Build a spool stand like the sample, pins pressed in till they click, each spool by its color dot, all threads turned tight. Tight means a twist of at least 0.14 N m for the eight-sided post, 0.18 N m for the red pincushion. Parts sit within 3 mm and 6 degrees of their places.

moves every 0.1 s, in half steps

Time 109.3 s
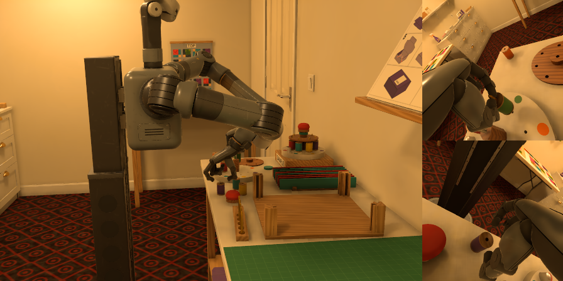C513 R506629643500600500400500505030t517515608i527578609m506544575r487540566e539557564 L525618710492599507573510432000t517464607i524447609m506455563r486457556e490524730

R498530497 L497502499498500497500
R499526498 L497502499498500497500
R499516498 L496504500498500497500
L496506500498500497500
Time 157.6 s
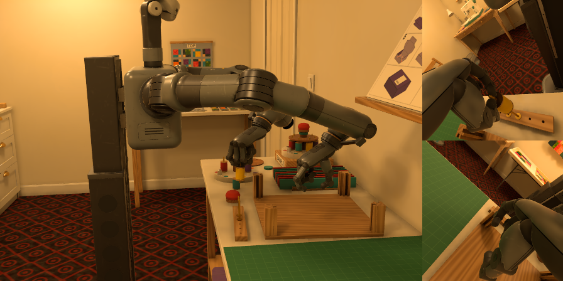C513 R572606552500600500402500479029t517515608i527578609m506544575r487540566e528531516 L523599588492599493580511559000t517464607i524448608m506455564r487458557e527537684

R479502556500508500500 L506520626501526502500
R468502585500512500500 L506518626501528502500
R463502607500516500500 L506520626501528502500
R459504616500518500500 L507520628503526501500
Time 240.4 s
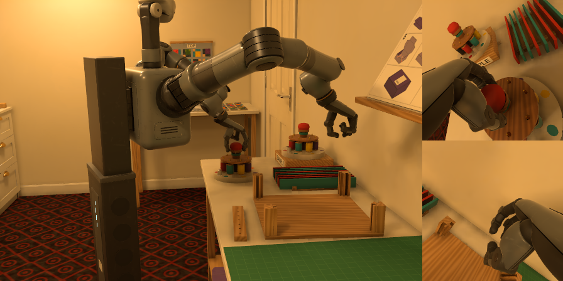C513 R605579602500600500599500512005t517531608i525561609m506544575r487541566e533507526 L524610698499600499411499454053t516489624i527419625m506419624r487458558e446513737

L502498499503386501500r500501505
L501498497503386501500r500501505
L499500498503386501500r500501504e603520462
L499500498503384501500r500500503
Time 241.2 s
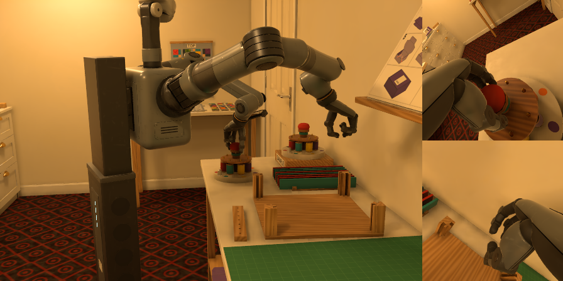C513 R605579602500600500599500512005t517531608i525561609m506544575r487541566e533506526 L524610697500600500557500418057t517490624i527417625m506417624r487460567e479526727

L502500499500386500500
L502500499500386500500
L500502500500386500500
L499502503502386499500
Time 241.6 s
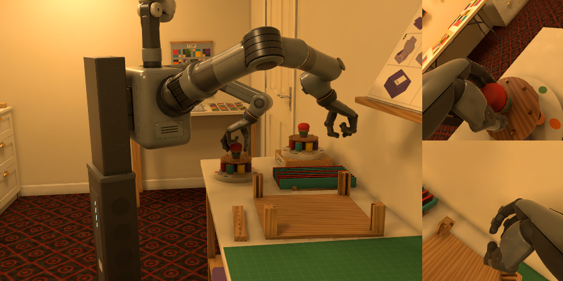C513 R605579602500600500599500512005t517531608i525561609m506544575r487541566e533506526 L524610696499600500599501489056t517490624i527417625m506417624r487460567e479533728

L499500503502388499500e459516528
L501500502499388498500
L501500502499386498500
L498500501499384498500
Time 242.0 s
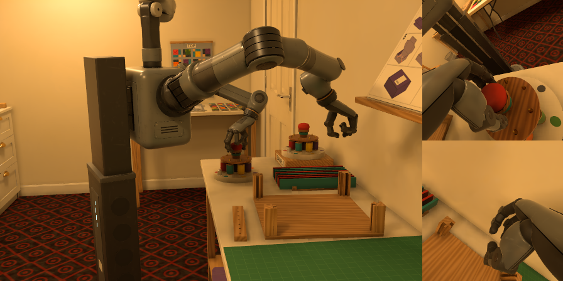C513 R605579602500600500599500512005t517531608i525561609m506544575r487541566e534506526 L524610697499600500575500567056t517490624i527417625m506417624r487460567e468537734

L499500503501384497500
L499500503502386499500
L498500501499388498500e405478523
L497500499499388498500
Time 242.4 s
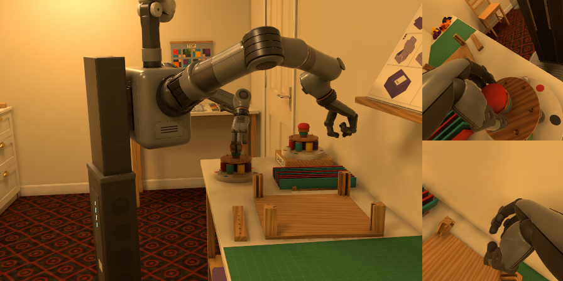C513 R605579602500600500599500512005t517531608i525561609m506544575r487541566e534506526 L525610698499600500498500600056t517490624i527417625m506417624r487460567e449535741

L497500499501390497500
L497498499501404497500
L497498499501426497500
L501498497501458497500
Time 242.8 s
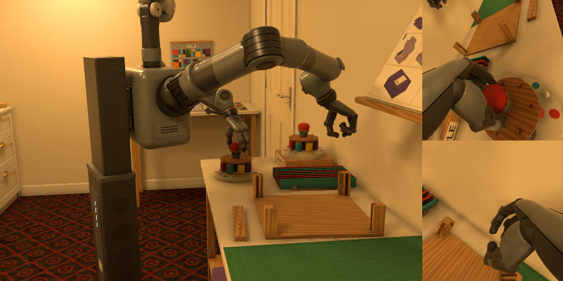C513 R605579602500600500599500512005t517531608i525561609m506544575r487541566e534506526 L524610698499600500434499575056t517490624i527417625m506417624r487460567e434529741

hold
L499500498
hold
hold
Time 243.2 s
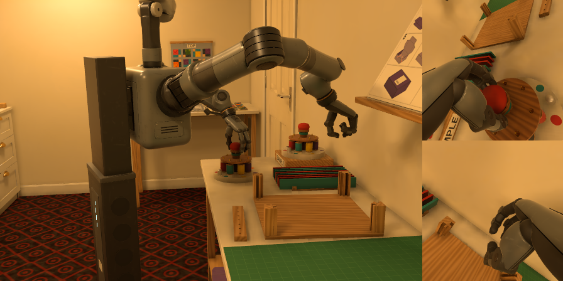C513 R605579602500600500599500512005t517531608i525561609m506544575r487541566e534506526 L524610698500600500430500571056t517490624i527417625m506417624r487460567e433528741

hold
hold
L497500499
hold
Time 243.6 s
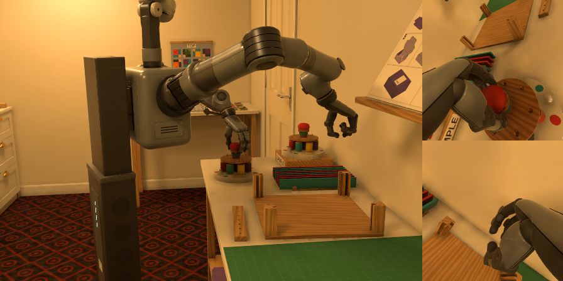C513 R605579602500600500599500512005t517531608i525561609m506544575r487541566e534506526 L524610697500600500430500571056t517490624i527417625m506417624r487460567e433528741

hold
L500500500
hold
Lt500494500i499506500m500505500
L500498500500502500500t500489500i499511500m500511500
Lt500488500i499511500m500512500
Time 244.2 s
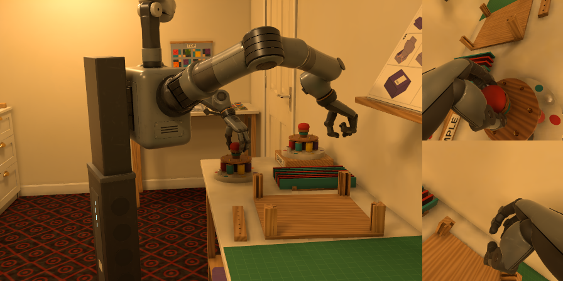C513 R605579602500600500599500512005t517531608i525561609m506544575r487541566e534506526 L524610697500600500430500572047t517486624i526423625m506422624r487460567e433528741

Lt500499500i500499500m500499500
Lt501492499i500501499m500499499r500500498
Lt501484497i500504499m500502498r500500497
L502500499500516500500t501482497i500507499m500505498
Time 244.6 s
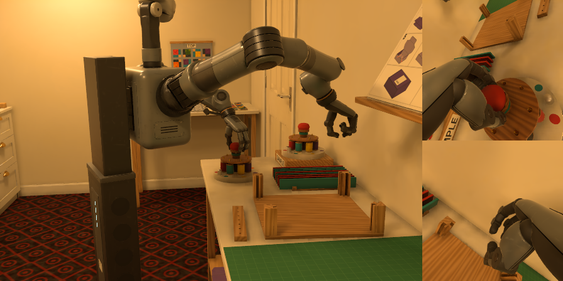C513 R605579602500600500599500512005t517531608i525561609m506544575r487541566e534506526 L524610698500600500431500573044t517483623i526423625m506423624r487460564e433528741

L502500499500542500500t501481497i499511499m500509499r500500497
L502500496500572500500m500509499r500500497
L502500496500596500500r500500497
L501500497500608500500t502481496i499510498r500500497e586526492
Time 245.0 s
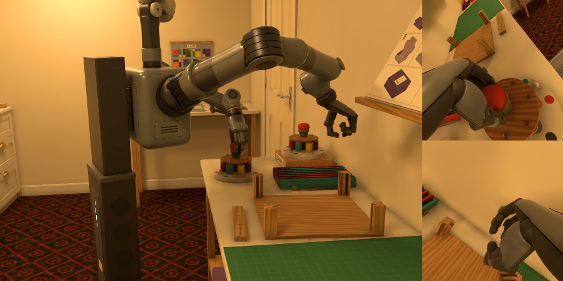C513 R605579602500600500599500512005t517531608i525561609m506544575r487541566e534506526 L524610697501600500481500598043t517484624i526424625m506425624r487460561e441533742

R501500497 L501500497500614500500t502480496m500507498
R501500497 L501500497501614502500r500499497
L501500497501614502500
R500500500 L500500500501614502500
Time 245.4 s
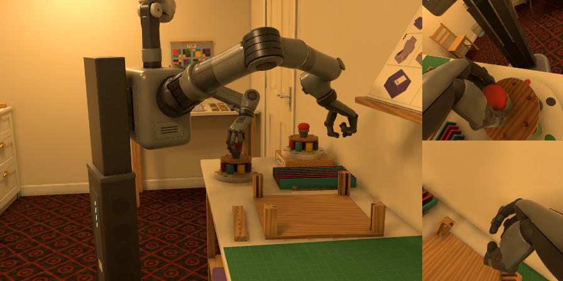C513 R605579601500600500599500512005t517531608i525561609m506544575r487541566e533506526 L524610697500600499560500580043t517484624i526424625m506425624r487459558e461537737

L498500501501614502500t501480496r500499499e580490463
L497500499503614501500
L498500501502614499500
L498498501500614500500
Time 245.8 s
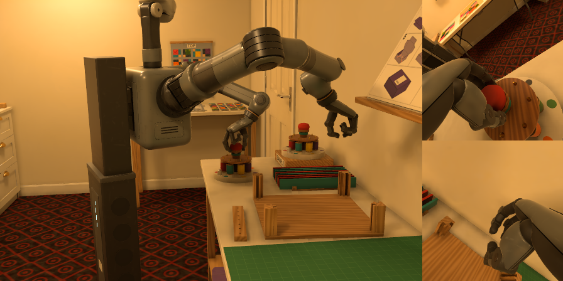C513 R605579601500600500599500512005t517531608i525561609m506544575r487541566e533506526 L524610697500600499598500519043t517483623i526424625m506425624r487458557e475535730

L498498501501616502500
L498500501503614501500
L499500503502612499500e511458487
L499500503500612500500
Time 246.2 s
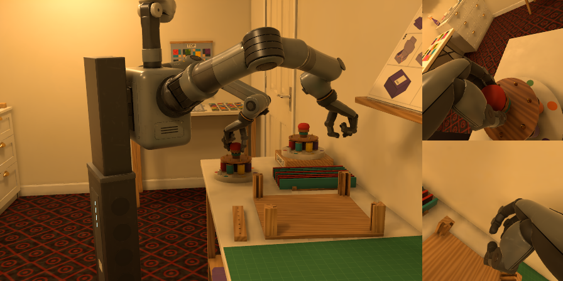C513 R605579601500600500599500512005t517531608i525561609m506544575r487541566e533506526 L524610697500600499573500431043t517483623i526424625m506425624r487458557e480528727

L499500503500612500500
R499500503 L499500503500612500500
L499500503500612500500
L499500503500614500500
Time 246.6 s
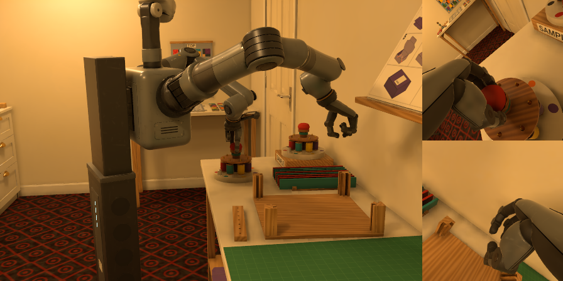C513 R605579601500600500599500512005t517531608i525561609m506544575r487541566e533506526 L524610697500600500507500400043t517484623i526424624m506425624r487458557e474520729

L499500503500612500500
L501500502500612500500e416466530
L501500502498612501500
L501500502498610501500
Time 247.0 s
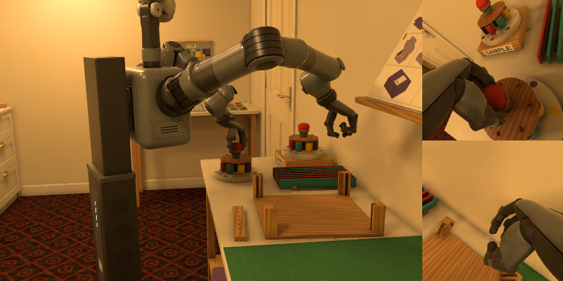C513 R605579602500600500599500512005t517531608i525561609m506544575r487541566e534506526 L524610697499600500424500435043t517484623i526424624m506425624r487458557e457513735

L501500502497608499500
L500500500497600499500e419488508
L500502500497586499500
R501500497 L502500499497558499500
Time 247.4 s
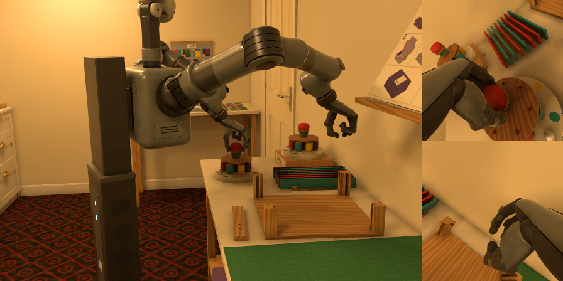C513 R605579602500600500599500512005t517531608i525561609m506544575r487541566e534506526 L524610697500600501400500499043t517483623i526424624m506424624r487458557e440511737

L503500501497526499500
hold
hold
hold
Lt501489498i500506499m500504499
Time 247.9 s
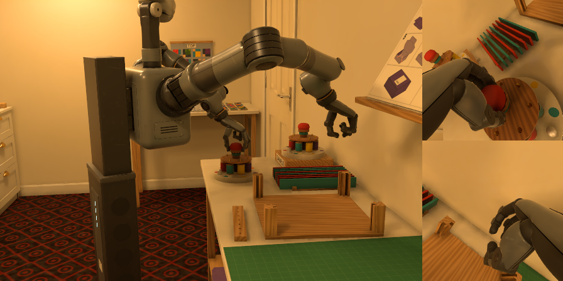C513 R605579601500600500599500512005t517531608i525561609m506544575r487541566e533506526 L524610697500600500400500505043t517483623i526424624m506425624r487458557e439510737

L503500501500498500500t500499500i500501500m500501500
Lt500501500i500499500m500499500
L500500500500496500500t500501500i500498500m500498500
R499500503 L498500501501480502500t500501500i500497500m500497500
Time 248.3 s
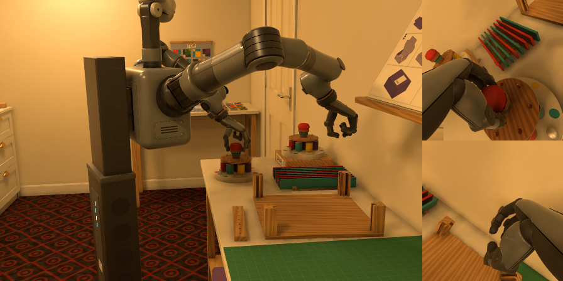C513 R605579601500600500599500512005t517531608i525561609m506544575r487541566e533506526 L524610697500600500400500502047t516486623i526423624m506423624r487458557e439510737

L497500499499456503500t500501500i500497500m500497500
L499500498500426500500t500504500i500495500m500495500r500501503e533522504
L500500500502400499500r500501505
L500498500502386499500t501502500m500497500r500501505
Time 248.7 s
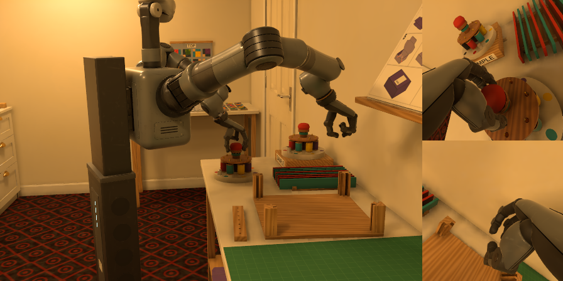C513 R605579602500600500599500512005t517531608i525561609m506544575r487541566e534506526 L524610697500600499416499446055t516490623i527418625m506418624r487459561e446514737

R502500499 L502498499503384501500r500501506
L502500499503384501500r500501505e612524470
L499502498503384501500e606520460
L499502498501384502500
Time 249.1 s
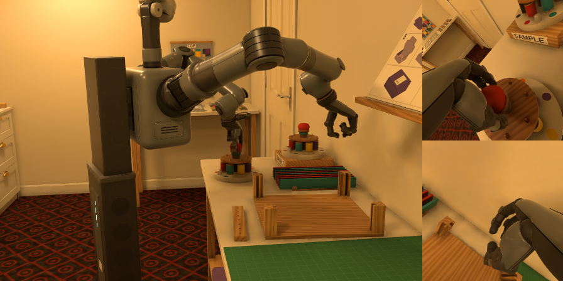C513 R605580602500600500599500512005t517531608i525561609m506544575r487541566e534506526 L524610697501600500486500401056t517490623i527417624m506417624r487460566e468519732

L499498498501386502500
L499500498501386502500
L499500498501386502500e536532482
L500502500500386500500e528514481
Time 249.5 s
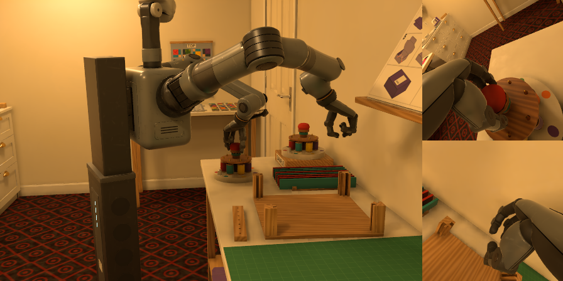C513 R605579602500600500599500512005t517531608i525561609m506544575r487541566e533506526 L524610697500600500557500418056t517490623i527417624m506417624r487460566e479526727

L502500499500386500500e516506488
L502500499500386500500
L501500502500386500500
L499502503500386500500
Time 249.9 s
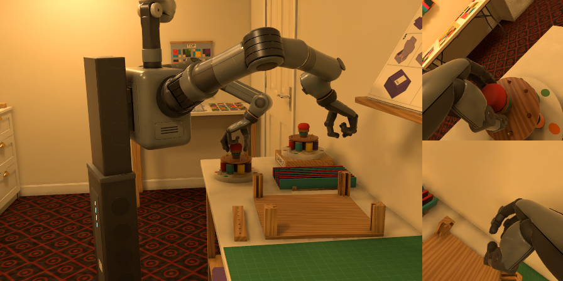C513 R605580602500600500599500512005t517531608i525561609m506544575r487541566e533506526 L524610697500600500600500499056t517490623i527417624m506417624r487460566e479530727

L501500502502386499500
L501500502502386499500
L501500502499386498500
L498500501499386498500
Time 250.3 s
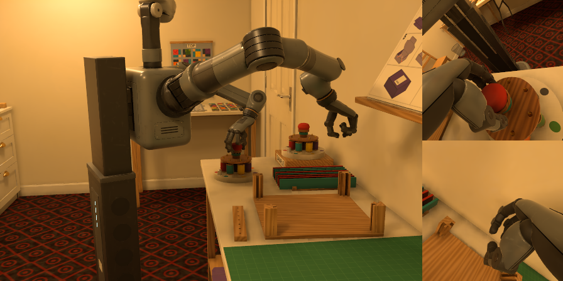C513 R605579602500600500599500512005t517531608i525561609m506544575r487541566e533506526 L525610697499600500567500574056t517490623i527417624m506417624r487460566e469535734

L498500501501386497500
L498500501501386497500
L498500501499386498500
L498500501499386498500
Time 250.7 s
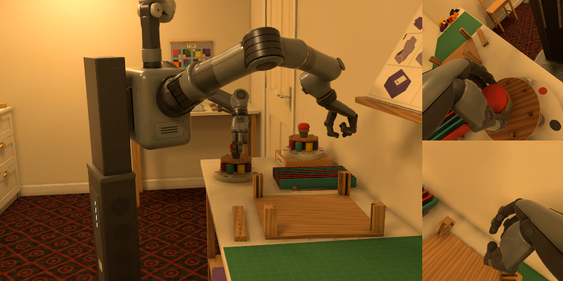C513 R605579602500600500599500512005t517531608i525561609m506544575r487541566e533506526 L525610697499600500489500599056t517490623i527417624m506417624r487460566e450534740

L498500501501388497500
L498500501501404497500
L497498499501426497500
R501500497 L499498498501458497500
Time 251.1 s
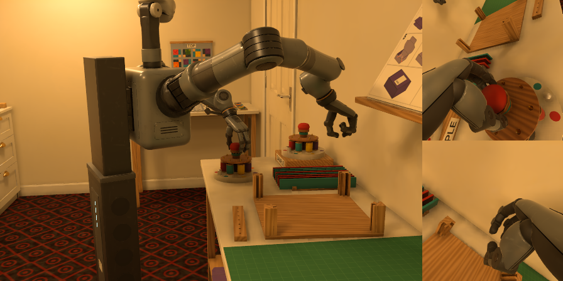C513 R605579602500600500599500512005t517531608i525561609m506544575r487541566e534506526 L524610698499600500431499573056t517490623i527417624m506417624r487460566e435528741

L501500497499486498500
L501500497
R499500503
Lt500497500i500503500m500502500
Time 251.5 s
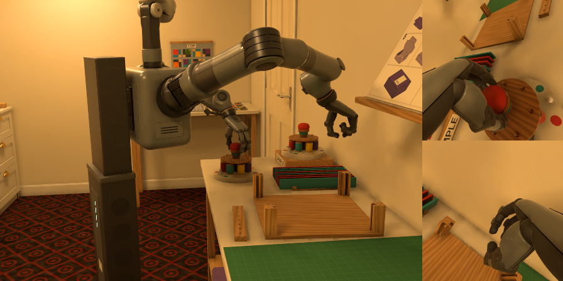C513 R605579602500600500599500512005t517531608i525561609m506544575r487541566e533507526 L524610697500600500430500571056t517490623i527417624m506417624r487460566e434528741

L496500500t500491500i499508500m500508500
L496500500500502500500t500488500i499512500m500512500
Lt500499500i500499500m500499500
Lt501495500i500499500m500498500r500500499
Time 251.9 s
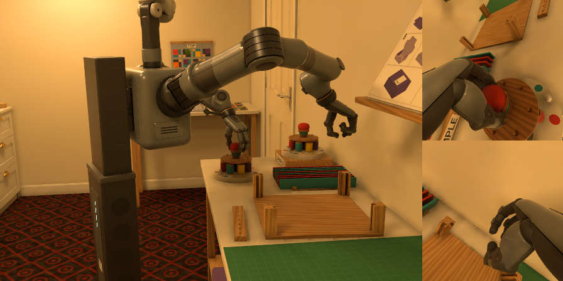C513 R605579602500600500599500512005t517531608i525561609m506544575r487541566e533506526 L524610697500600500430500572045t517485624i526423625m506424625r487460566e433528741

Lt501487498i500503499m500502499r500500497
L499498498500506500500t501483497i500507499m500506498e504494500
L501498497500528500500r500500497
R502500499 L501500497500556500500t502481497i499511499m500509498r500500497
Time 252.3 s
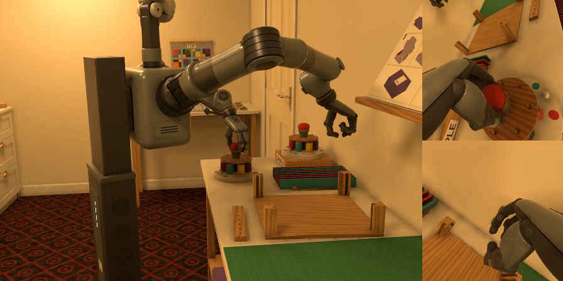C513 R605579602500600500599500512005t517531608i525561609m506544575r487541566e533506526 L524610698500600500441500581044t517483623i526423624m506423624r487460563e435528741

L501500497500584500500r500500497
R501500497 L501498497500604500500r500500497
L501500497500612500500r500500497
L499500498500614500500i499509498
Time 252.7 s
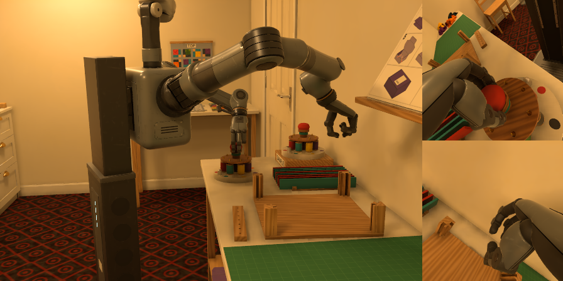C513 R605579602500600500599500512005t517531608i525561609m506544575r487541566e533506526 L524610697500600500512500599043t517483624i526424625m506424624r487460559e449534741

R500500500 L497500499500614500500r500499498e597510472
Re501498502 L497500499501614502500
L497498499503614501500
L497500499501616502500r500499499
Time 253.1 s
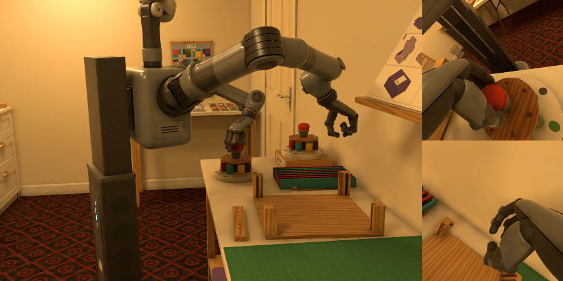C513 R605579602500600500599500512005t517531608i525561609m506544575r487541566e533506526 L524610697501600500582500557043t517483624i526424624m506424624r487459557e468534734

L498498501501614502500
L498498501501614502500
L498498501503614501500
L497498502502614499500
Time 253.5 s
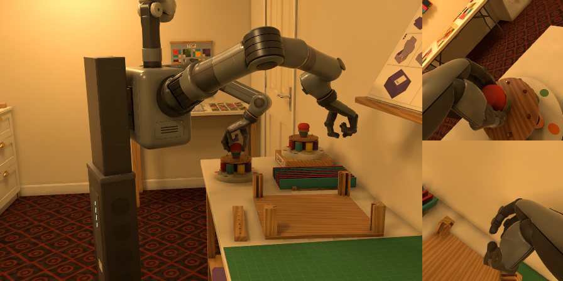C513 R605580601500600500599500512005t517531608i525561609m506544575r487541566e533506526 L524610697500600500597500476043t517483624i526424624m506424624r487458557e479531728

L498498504500612500500
L498498504501612502500
L499500503501612502500
L499500503500612500500e481456504
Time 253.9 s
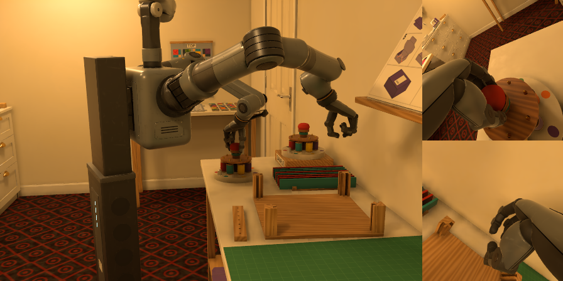C513 R605579601500600500599500512005t517531608i525561609m506544575r487541566e533506526 L524610697500600500547500412043t517484624i526424624m506425624r487458557e479525727

L500498504500612500500
L500500504500610500500
L500500504500612500500
L499500503500612500500
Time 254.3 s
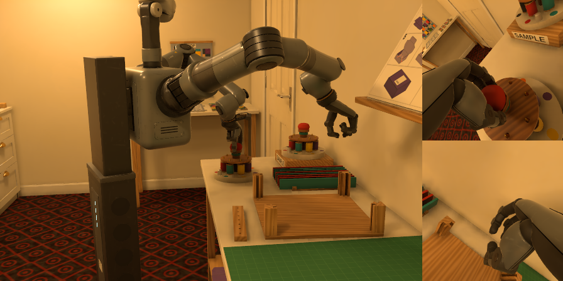C513 R605579601500600500599500512005t517531608i525561609m506544575r487541566e533506526 L524610697500600500466500406043t517484624i526424624m506425624r487458557e469516730

L499500503500612500500e409470530
L501500502498610501500
L501500502498610501500t500480496m500506499r500499500
L500500500497608499500e406488513
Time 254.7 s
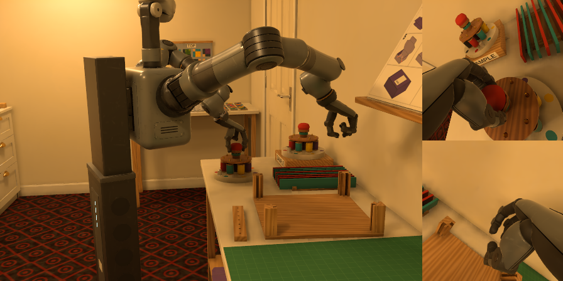C513 R605579602500600500599500512005t517531608i525561609m506544575r487541566e534506526 L524610697499600501408499461043t517483624i526424624m506424624r486458557e449511736

R500500500 L500500500497594499500
L500500500497574499500
L503500501497542499500
L503500501497514499500
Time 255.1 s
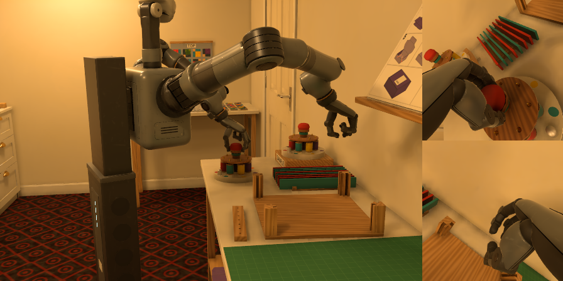C513 R605579602500600500599500512005t517531608i525561609m506544575r487541566e533506526 L524610697500600501400500505043t516483623i526424624m506424624r486457557e440509736

L501498502497502499500
hold
L503500501
Lt502485497i499508499m500506498
L501500502500498500500t501494500i500503500m500502500
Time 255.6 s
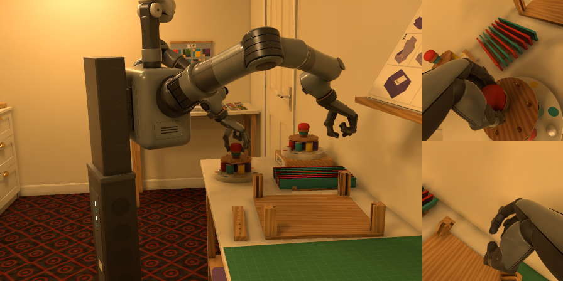C513 R605579601500600500599500512005t517531608i525561609m506544575r487541566e533506526 L524610697500600500400500506043t516483623i526424624m506424624r486457557e440509736

L501500502500496500500t500501500i500499500m500499500
Li500498500m500498500
L500500500500496500500t500501500i500498500m500498500
L500500500500482500500t500501500i500497500m500497500
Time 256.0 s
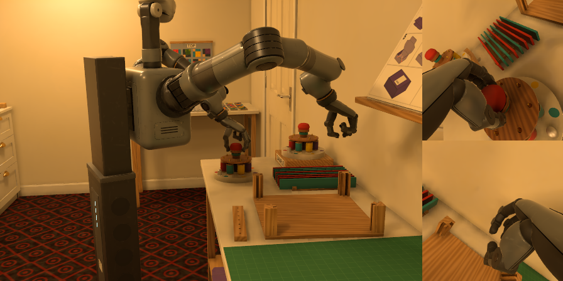C513 R605579601500600500599500512005t517531608i525561609m506544575r487541566e533506526 L524610698500600500400500503047t516486624i526422624m506422624r486457557e439509736

L499500498501460502500t500505500i500495500m500495500r500500501
L499500498501428502500t500505500i500496500r500501505e533520504
R500500500 L501500497500402500500t501503500r500501505
L502500499502388499500r500501505
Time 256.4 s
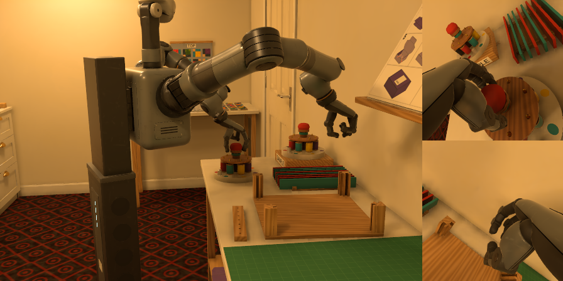C513 R605579602500600500599500512005t517531608i525561609m506544575r487541566e533506526 L524610697499600499410499456056t516490624i527417624m506417624r487458561e446513737

L502498499502382499500r500501505
L501500497503380501500r500501504
L501500497503382501500r500501503e605524462
L501500497503382501500e590522460
